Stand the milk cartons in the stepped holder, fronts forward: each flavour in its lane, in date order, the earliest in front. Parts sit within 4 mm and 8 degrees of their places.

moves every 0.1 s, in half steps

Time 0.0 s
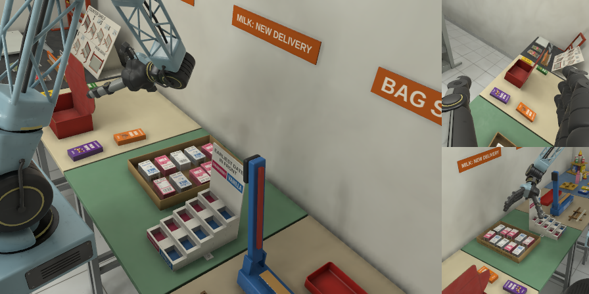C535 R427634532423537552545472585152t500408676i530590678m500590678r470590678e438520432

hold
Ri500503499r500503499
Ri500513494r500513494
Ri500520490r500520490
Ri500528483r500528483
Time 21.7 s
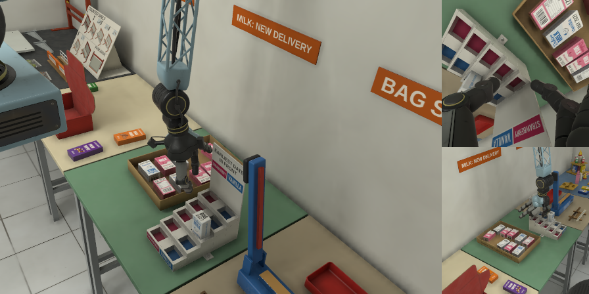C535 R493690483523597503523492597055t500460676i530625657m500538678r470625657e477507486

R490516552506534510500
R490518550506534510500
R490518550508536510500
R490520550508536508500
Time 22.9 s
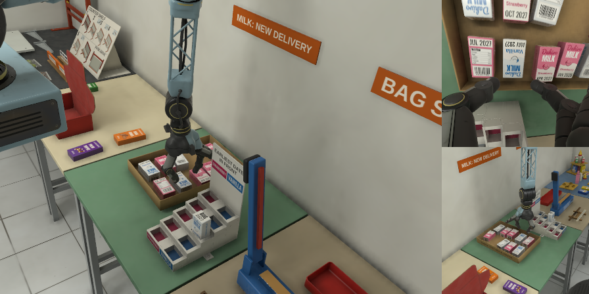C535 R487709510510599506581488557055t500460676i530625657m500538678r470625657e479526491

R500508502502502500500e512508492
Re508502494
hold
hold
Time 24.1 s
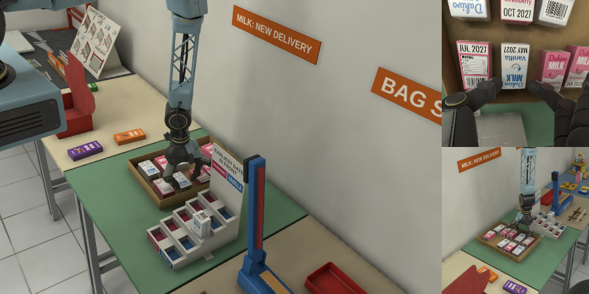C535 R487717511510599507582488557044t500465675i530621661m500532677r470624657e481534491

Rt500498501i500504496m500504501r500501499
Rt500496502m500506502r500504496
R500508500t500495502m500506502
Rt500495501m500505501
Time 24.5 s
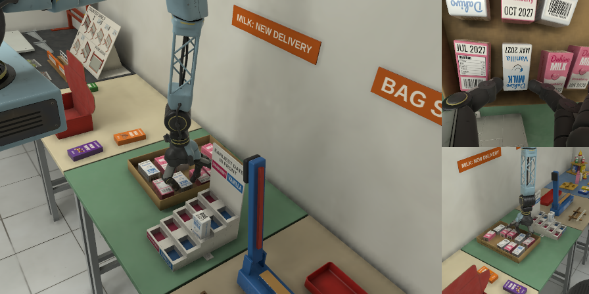C535 R487719511510599507582488557045t500466676i530624658m500534678r470623658e481536491

Rt500496501
R500504500m500499500
R500510500
R500512500
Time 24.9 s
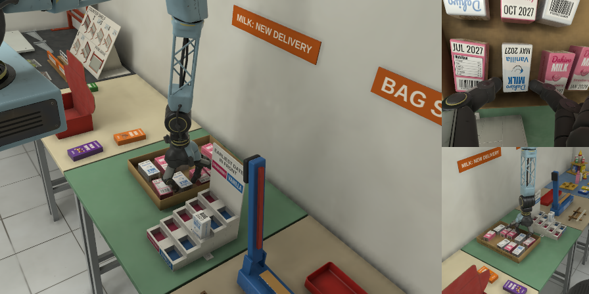C535 R487720511510599507582488557048t500463676i530624657m500535679r470624657e481537491

R498512500
hold
R498506498t500499500
hold
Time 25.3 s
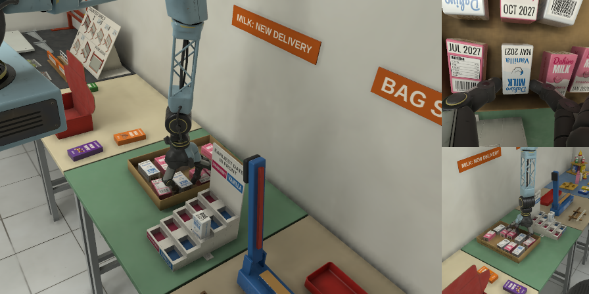C535 R487722511509599507582489557047t500464676i530624657m500534679r470624657e481538492

hold
Rt500501500m500498500
Rt500505500m500494500
Rt500503499i500499501m500495498r500499501
Rt500505499i500494505m500491498r500496503
R500500498i500493506r500494505
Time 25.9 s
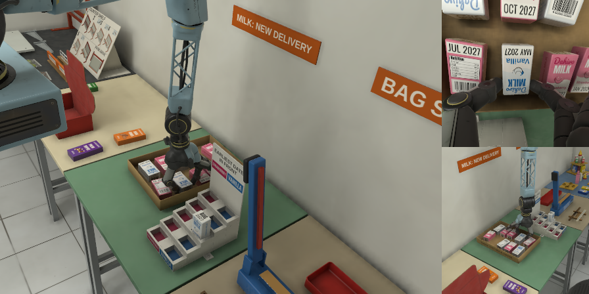C535 R487722511509599507582488557043t500466676i530623658m500533678r470623658e481538492

R500492498t500505499i500492506m500491498r500492506
R500480500i500492506r500493505
R500460500i500492506r500493505
R500442500i500492505r500494504
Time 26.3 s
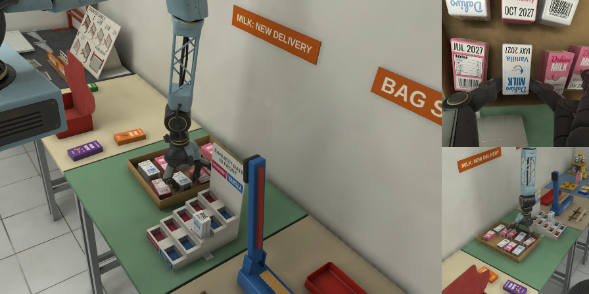C535 R487718511510599507582488557043t500466676i530613666m500532678r470615664e481534491

R500428500i500492505r500495504
R500422500i500492505r500495504
R500422500i500493504r500495504
R500428500i500494504r500493504
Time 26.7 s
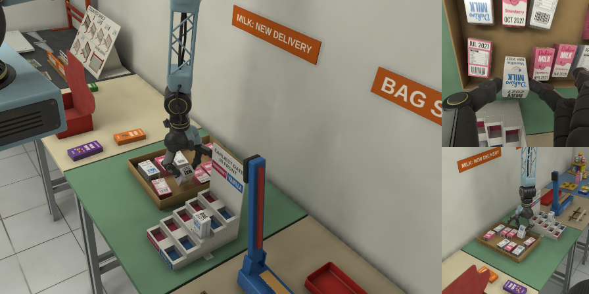C535 R486704511510599507582488557043t500466676i530605671m500532678r470609668e477519490

R500452500i500496502r500492504
Rr500493504
hold
hold
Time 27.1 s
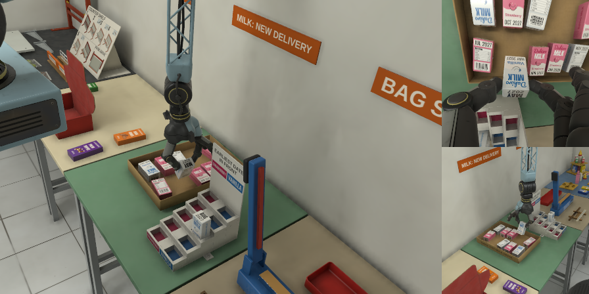C535 R486696511510599507582488557043t500466676i530600674m500532678r470601673e475513490

R498494484496490496500
R494488466492478494500t500508498i500499500m500488497r500499501
R492486454490472494500t500509498i500497501m500486496r500497501e482484506
R492486448488468492500i500497502r500496502e480484508
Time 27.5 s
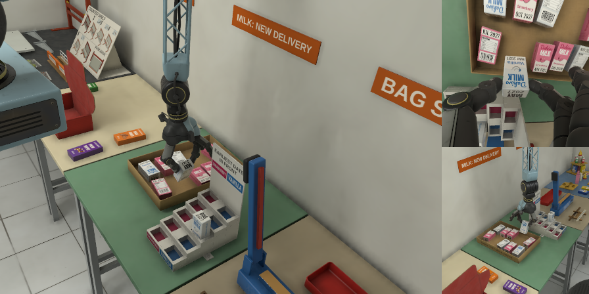C535 R486694505512599504573488567042t500467676i530598674m500532678r470599674e472510491

R492484444486466490500i500497502e476482510
R492482444488466488500r500498501e478484510
R492484444488466488500i500498501r500498501e480488508
R492486442490466488500e482492508
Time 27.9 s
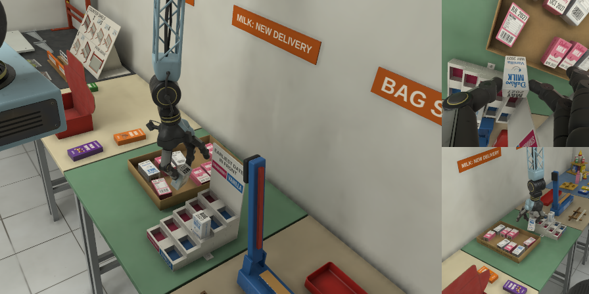C535 R484691494520598500553490584042t500467676i530596676m500531678r470596676e469507492

R492486442490468488500e484494508
R492484442490468488500e486496508
R494486442492466486500e490500508
R494488442494466486500e492508508
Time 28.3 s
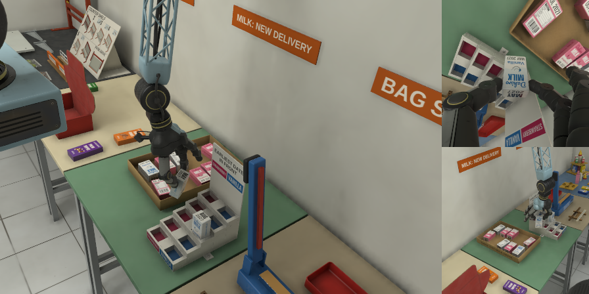C535 R483688481529596500529491595041t500467676i530595676m500531678r470595676e468506493

R496488442494466486500e494514508
R498488440494468484500e496518510
R498490440496468484500e502526510
R498492440496466484500e504534510
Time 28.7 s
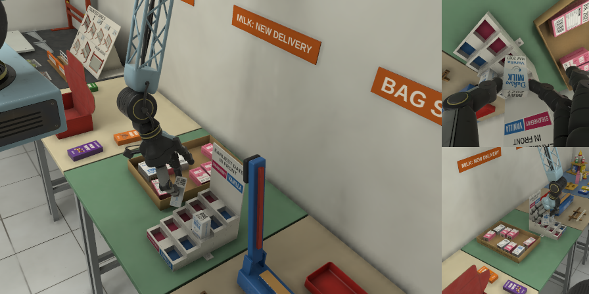C535 R482685469538592505504493600041t500467676i530595676m500531678r470595676e468510494

R500492440498466484500e506542512
R500494442498466484500e508552512
R502494442500466484500e510562512
R502498442502466484500e514576510
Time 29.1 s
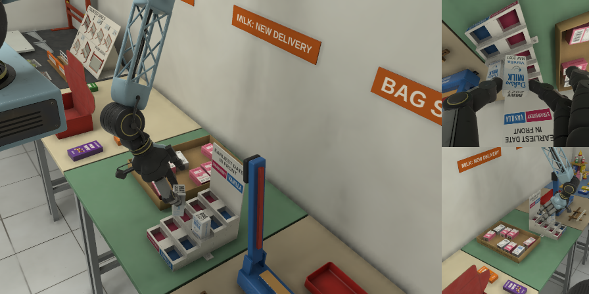C535 R482684457546588515478495597041t500467676i530595676m500531678r470595676e470520496

R504500442502468484500e516588506
R506502444502468484500e518598502
R510508446504466484500
R512514450506466484500
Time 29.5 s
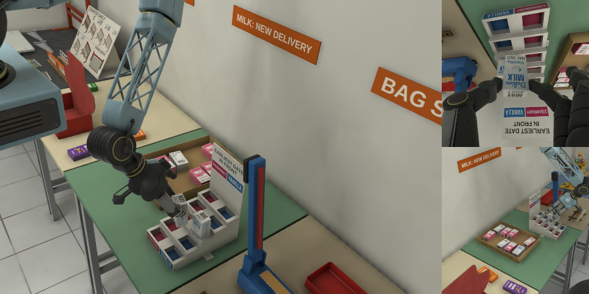C535 R484684446549582528454497589041t500467676i530595676m500531678r470595676e474539497

R514522458506468484500
R516530466506472486500
R514540478506480490500
R510544486504488494500
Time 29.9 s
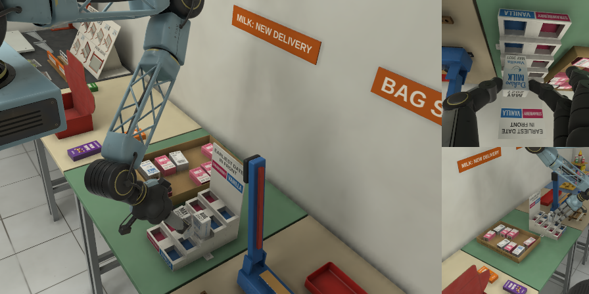C535 R486690439549576542437498578041t500467676i530595676m500531678r470595676e477562494

R504530494502494496500
hold
R500500500
hold
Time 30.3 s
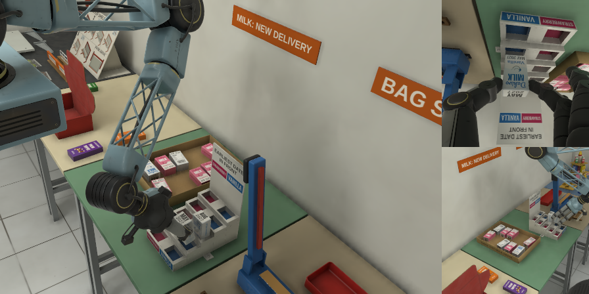C535 R487694438549575544435498576041t500467676i530595676m500531678r470595676e477568493

hold
hold
R500510500504502494500
R502524502508504490500
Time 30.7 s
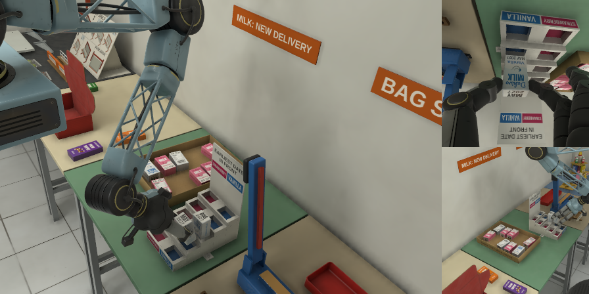C535 R487696438552573545436499577041t500467676i530595676m500531678r470595676e477569493

R502530500
R500526498
R494516498
R494506496500500502500
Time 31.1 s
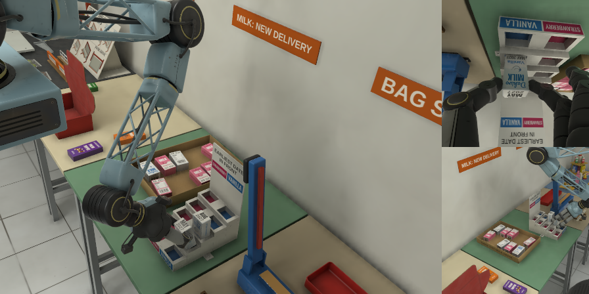C535 R487700438553571546436498577041t500467676i530595676m500531678r470595676e478576491

R504506502492500510500
R514510510484500520500
R520512518480500528500
R520512516480500526500
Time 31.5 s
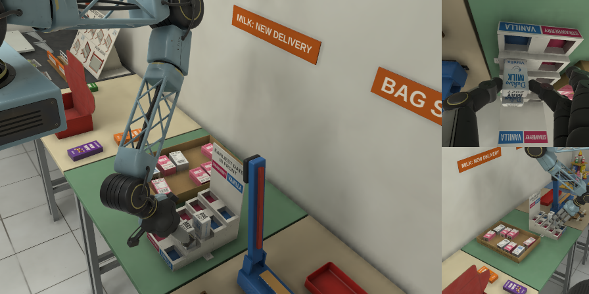C535 R489703440544581539436497577041t500467676i530595676m500531678r470595676e477566494

R514506508488500516500
hold
R500500500498500502500
hold
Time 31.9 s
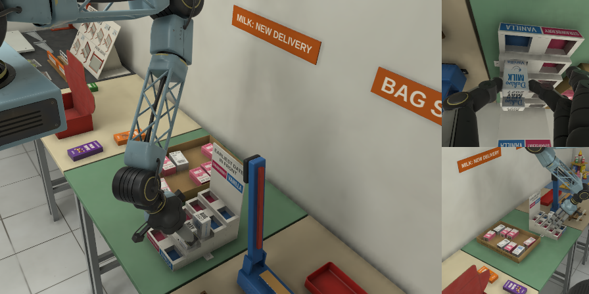C535 R491704441538586535437497577041t500467676i530595676m500531678r470595676e477560495

hold
R500498500t500507498m500490498
Rt500502499m500497499
R500498498t500499500m500501500
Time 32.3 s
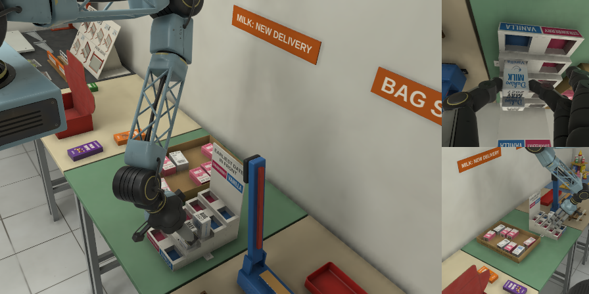C535 R491704441538586534437497577043t500466676i530595676m500532678r470595676e476559495

R500496498
R502488498t500499500
R502476500t500499500m500501500
R500458504500498502500t500497500m500502500
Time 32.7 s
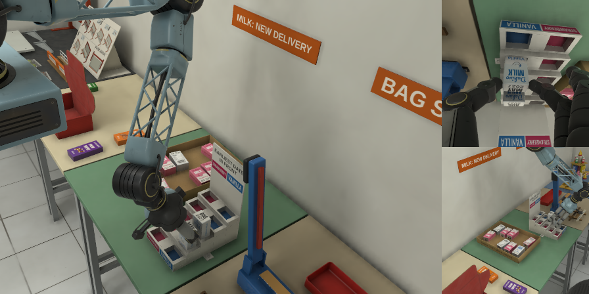C535 R491700441538586535436497577046t500465676i530595676m500534678r470595676e476557495

R498442510498492504500t500494500i500510495m500505500r500510495
R494442528496482506500t500495500i500517491r500519490
R488454548494472508500i500522486m500503500r500520488
R486468562490468508500m500501500r500515490
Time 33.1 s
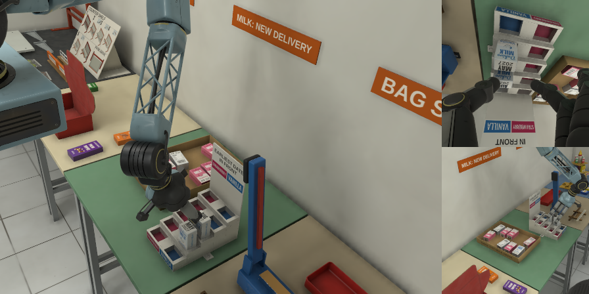C535 R489689448528589536426496567055t500460676i530614666m500538678r470614666e472543499

R484480572490466508500i500512490
R486488578490464508500i500508493r500507494
R486496580488464510500i500506495
R488500580488464508500r500505496
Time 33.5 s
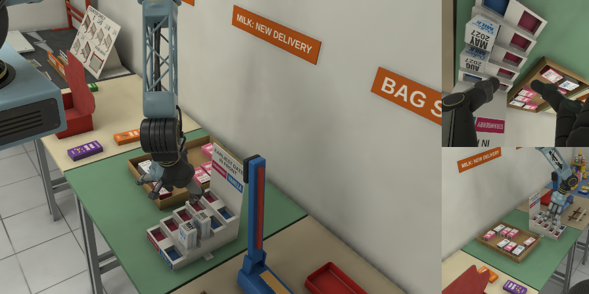C535 R486688464513593534411496545055t500460676i530624657m500538678r470617664e459531506

R488502580488464508500r500509492
R488504582488464508500
R490508582488464506500r500505496
R494510582488464504500r500503497
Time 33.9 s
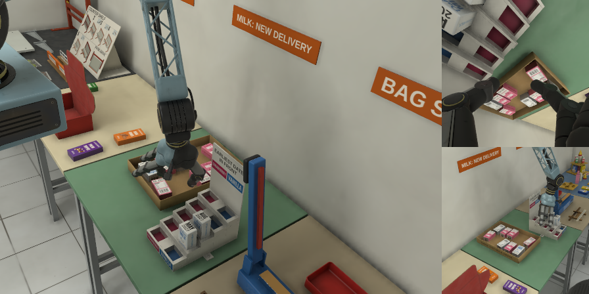C535 R483689481500596528402494520055t500460676i530625657m500538678r470624658e449523509

R496510584486464504500r500501499
R500510584486464504500
R504512580486466504500e478494506
R508514580488466502500
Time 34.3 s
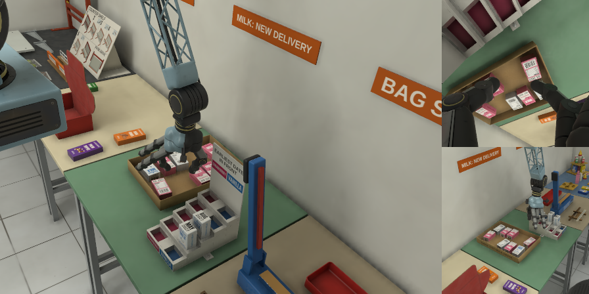C535 R483691496492598519400492498055t500460676i530625657m500538678r470625657e444520510

R514516578488464500500
R518516574486464500500
R522520572486464500500
R528522568488464500500
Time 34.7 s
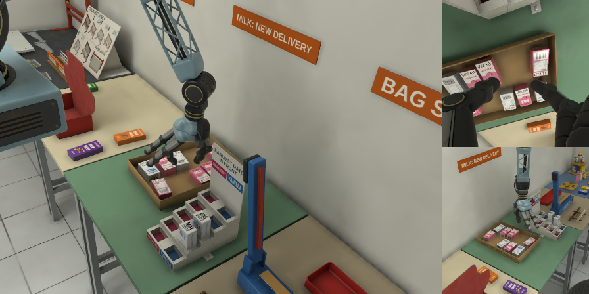C535 R487696514488599505405490469055t500460676i530625657m500538678r470624657e438526514

R534526560488464500500
R540532550490464500500
R542540542492466498500
R534546528494474498500
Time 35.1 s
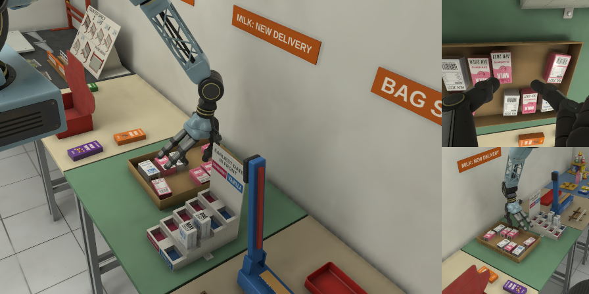C535 R496703524488599494416487447055t500460676i530625657m500538678r470624657e434541517

R522546516496484498500
R510528504
R504510502502498500500
R500500500
